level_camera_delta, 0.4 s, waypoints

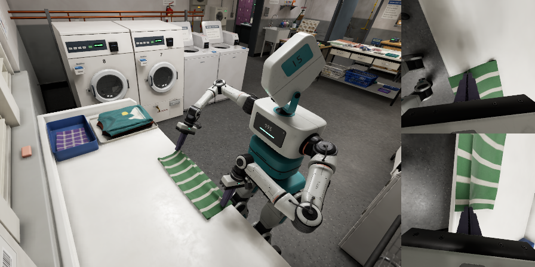R -96 848 1042, -35 86 -37, -72 -50 -48, 2. L 162 848 644, -24 96 -11, -86 -27 -44, 3. Base. Camera 1731, 3 57 82, 100 -6 0

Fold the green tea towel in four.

R514508509498500505498 L512508509501500499499 B500500500
